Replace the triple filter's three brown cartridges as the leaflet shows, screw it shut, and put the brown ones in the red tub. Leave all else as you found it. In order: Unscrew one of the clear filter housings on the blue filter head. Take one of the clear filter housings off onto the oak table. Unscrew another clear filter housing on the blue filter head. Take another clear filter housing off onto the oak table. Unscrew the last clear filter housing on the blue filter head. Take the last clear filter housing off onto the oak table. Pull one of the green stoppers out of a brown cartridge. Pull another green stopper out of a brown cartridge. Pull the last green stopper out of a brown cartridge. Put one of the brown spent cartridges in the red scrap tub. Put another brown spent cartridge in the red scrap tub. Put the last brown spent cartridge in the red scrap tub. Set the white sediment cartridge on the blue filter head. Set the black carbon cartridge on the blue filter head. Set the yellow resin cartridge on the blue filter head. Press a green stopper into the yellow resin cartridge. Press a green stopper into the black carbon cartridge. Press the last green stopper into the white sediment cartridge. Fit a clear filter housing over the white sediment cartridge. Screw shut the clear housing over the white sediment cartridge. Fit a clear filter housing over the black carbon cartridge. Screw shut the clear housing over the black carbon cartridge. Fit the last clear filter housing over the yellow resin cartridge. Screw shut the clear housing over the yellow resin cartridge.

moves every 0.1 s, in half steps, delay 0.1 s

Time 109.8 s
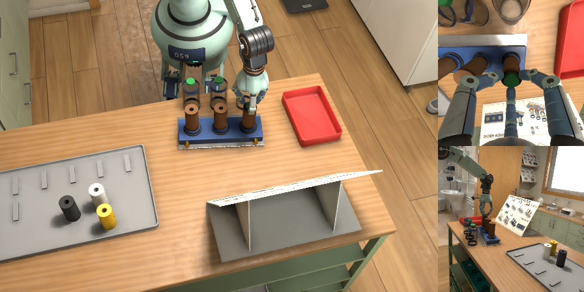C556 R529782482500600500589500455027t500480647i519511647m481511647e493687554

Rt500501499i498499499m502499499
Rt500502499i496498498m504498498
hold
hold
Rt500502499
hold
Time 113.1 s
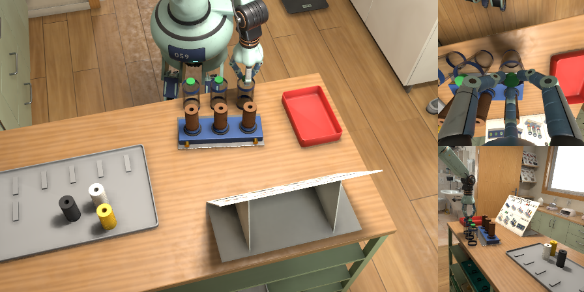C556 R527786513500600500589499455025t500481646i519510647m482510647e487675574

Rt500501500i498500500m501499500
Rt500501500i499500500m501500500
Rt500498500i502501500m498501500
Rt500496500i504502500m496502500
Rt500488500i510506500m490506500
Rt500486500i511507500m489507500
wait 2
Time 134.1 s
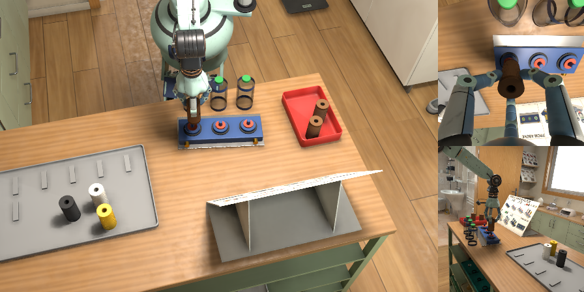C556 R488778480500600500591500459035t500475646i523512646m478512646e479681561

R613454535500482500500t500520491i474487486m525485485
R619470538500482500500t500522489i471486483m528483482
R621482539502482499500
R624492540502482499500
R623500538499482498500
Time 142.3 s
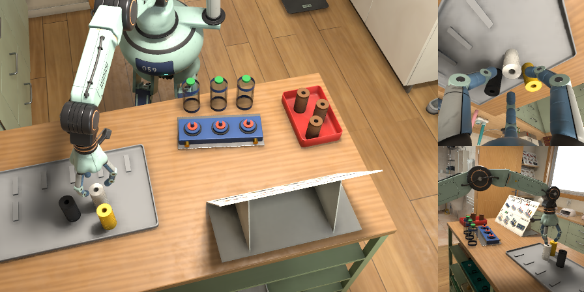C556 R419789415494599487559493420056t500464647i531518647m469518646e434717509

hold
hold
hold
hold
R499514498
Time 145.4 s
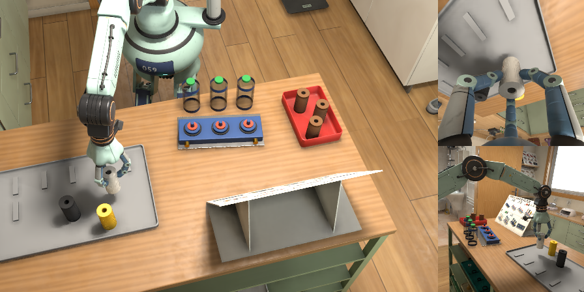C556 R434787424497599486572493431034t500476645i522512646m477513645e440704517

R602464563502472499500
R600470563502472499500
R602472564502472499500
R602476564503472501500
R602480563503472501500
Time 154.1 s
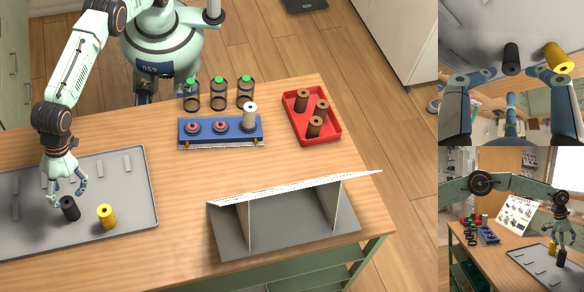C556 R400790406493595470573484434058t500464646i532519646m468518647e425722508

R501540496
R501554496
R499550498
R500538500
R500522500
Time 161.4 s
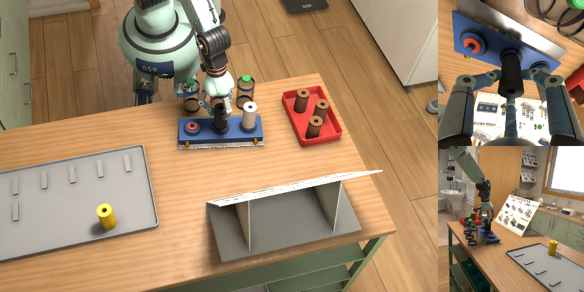C556 R506790480510598481599490499038t500473646i523514646m476513646e461678551

R500500500t500489501i510505501m491505501
Rt500492501i507504501m493504501
hold
hold
R500498500
R500480500
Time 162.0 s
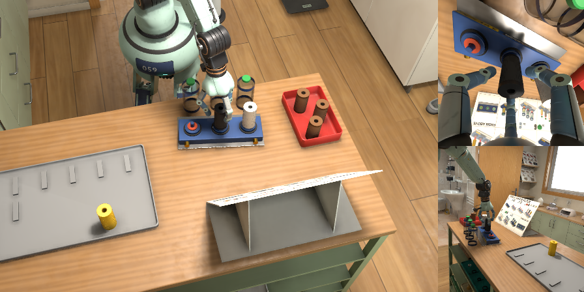C556 R506790480510598481599490499058t500462647i532518646m468518646e461678551

R500450500
R494418494500504500500
R482396485500512500500
R464400464498516501500
R441422440498518501500
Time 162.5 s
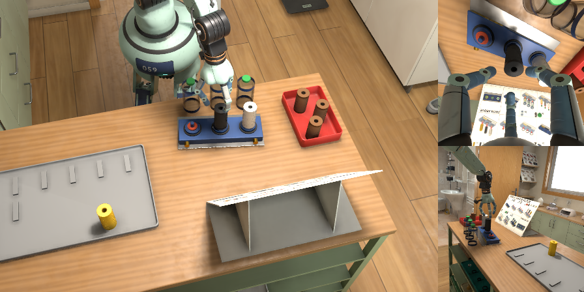C556 R503771478509598480599490493058t500462647i532518646m468518646e455674558

R425446422498520501500
R415470413496520501500
R412488410496520501500
R410502408496520501500
R411512408494520502500
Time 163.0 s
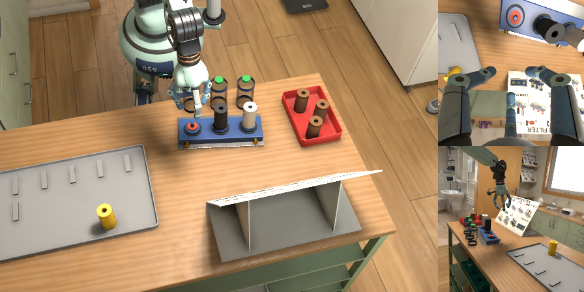C556 R482761456505597477596489476058t500462647i532518646m468518646e453678549

R411518408494520500500
R415524411494520500500
R412530410494520500500
R413534411494518500500
R415538411494518500500
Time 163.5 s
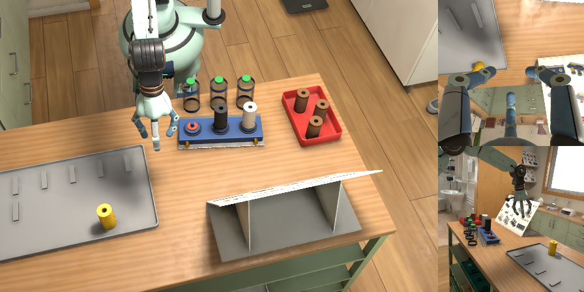C556 R458766432501596472590488459058t500462647i532518646m468518646e448689531

R417542412494520500500
R418546414494520500500
R418554416494520500500
R421560417494520500500
R434560430494516500500
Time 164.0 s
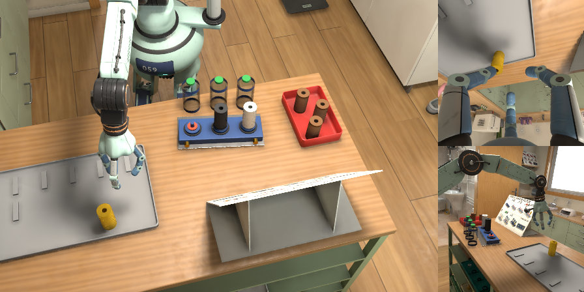C556 R435778409496595469582485444058t500462647i532518646m468518646e440710512

R453558450494512500500
R475542470494508500500
R492520488
R499504498498502501500
hold
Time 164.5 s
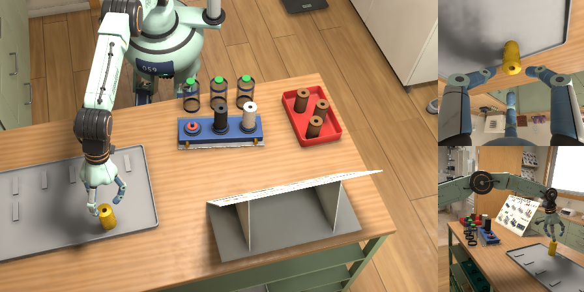C556 R426789399494594466577483438059t500462647i532518646m468518646e437721507

hold
R502516499
R503534501
R501548502
R500552500
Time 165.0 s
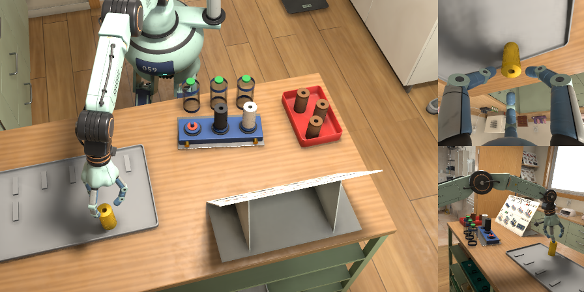C556 R427793400494594466577483438059t500462647i532518646m468518646e437722506

R500544500
R500532500
R500516500
hold
hold
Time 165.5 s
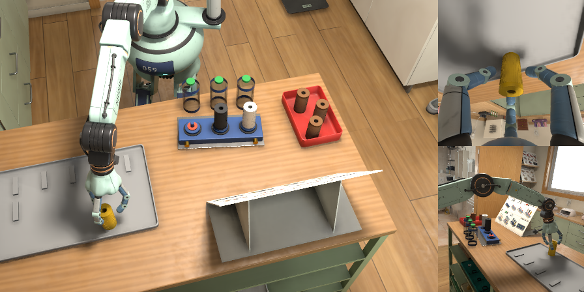C556 R427802400494594466577483438059t500462647i532518646m468518646e437724505

Rt500512500i490494500m510495500
hold
Rt500512500i490494500m510494500
Rt500501500i499499500m502499500
Rt500507497i491495496m509495496
Rt500516493i480488490m520489490
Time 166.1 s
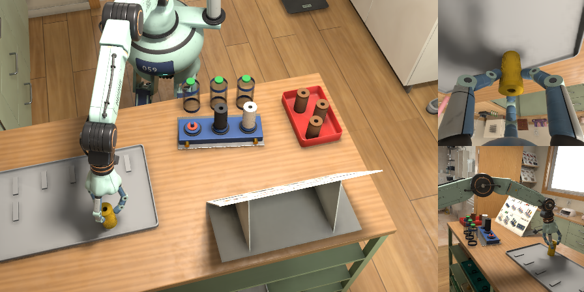C556 R427802400494594466577483438040t500473647i524514647m475514647e437724505

Rt500524488i471483482m529484483
Rt500523489i472484483m527485484
Rm526485485
Ri473484484
hold
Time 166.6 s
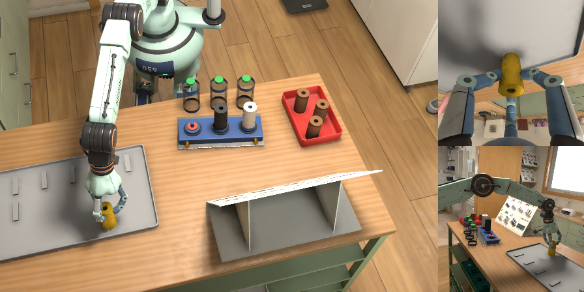C556 R427802400494594466577483438035t500475646i522513646m478513645e437724505

hold
R501490502
R501476504500498500500
R513460519500494500500
R533450548502490499500
R552448573504486499500
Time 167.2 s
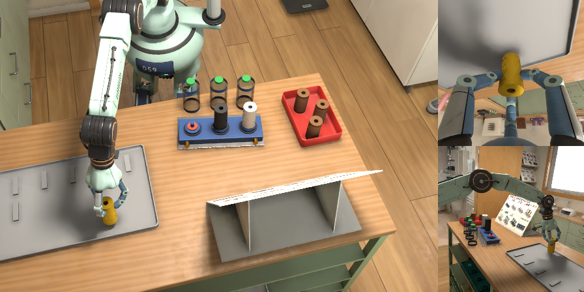C556 R430794404495594466579483441035t500475646i522513646m478513645e439715510

R564452590504482499500
R570460599504482499500
R572466605504482501500
R572472605504482501500
R573474604504480501500
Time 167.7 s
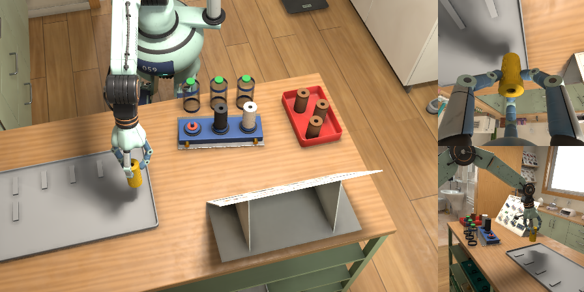C556 R448784431500595468588484455035t500475646i522513646m478513645e445690530

R576476605506480500500
R573482604506482498500i474483484m526486486
R574486606506482498500
R574488606504480501500
R577494607504480501500
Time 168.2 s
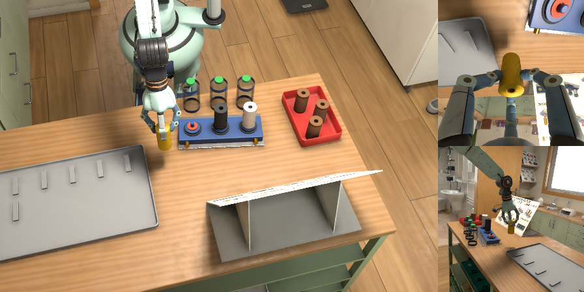C556 R469779459505595471594486470035t500475646i522513646m478513645e449676551

R573502604504482501500
R564514588504484501500
R544528561504488501500
R526528531504492499500
R511514513
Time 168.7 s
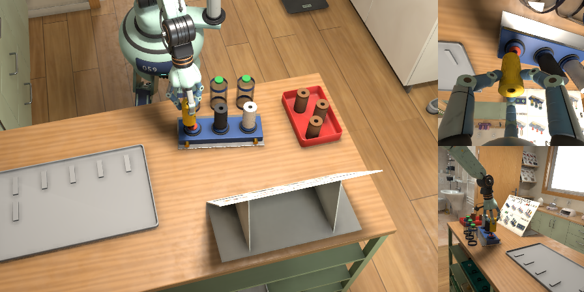C556 R483783479508596474597487482035t500475646i522513646m478513645e450673561

hold
hold
hold
R501502497
R503504497
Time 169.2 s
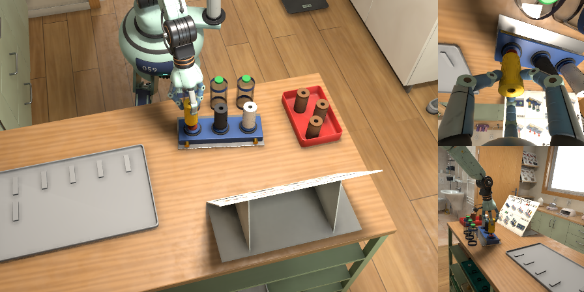C556 R483784479509596474597486482035t500475646i522513646m478513645e450673560

R503506497
R504508499
R502510499
R500510500
R498510501
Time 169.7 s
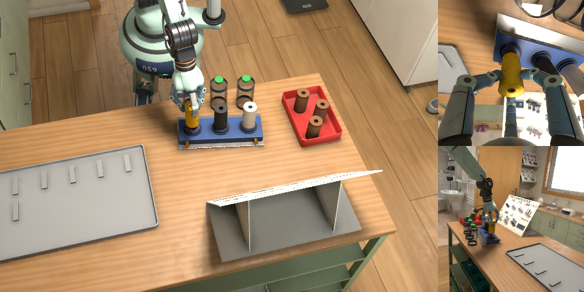C556 R484786479509596474597486482035t500475646i522513646m478513645e451673559

R500510500
R500508500
R500508500
R500510500
R500510500i474482483m525486486
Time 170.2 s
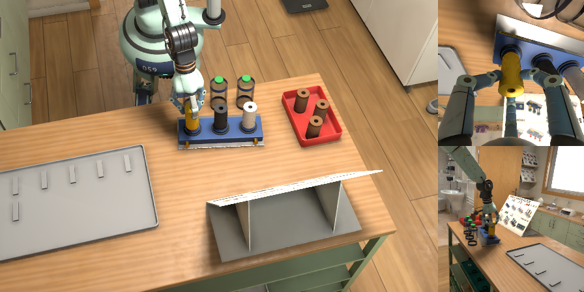C556 R484789479509596474597486482035t500475646i522513646m478513645e452674557

R500510500
R500510500
R500506500
R500500500
hold
R500500500
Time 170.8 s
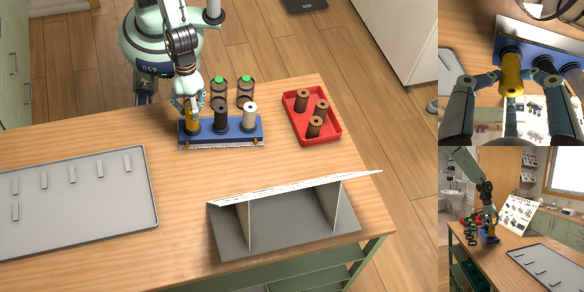C556 R484790479509596474597486482035t500475646i523512645m478513645e452674557

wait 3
Rt500517493i479487489m519489491
Rt500506498i493495497m507496498
Rt500499500i501500500m499500500
Rt500497500i503501500m498502500
Rt500495500i504502500m496502500
Rt500494500i505503500m495503500
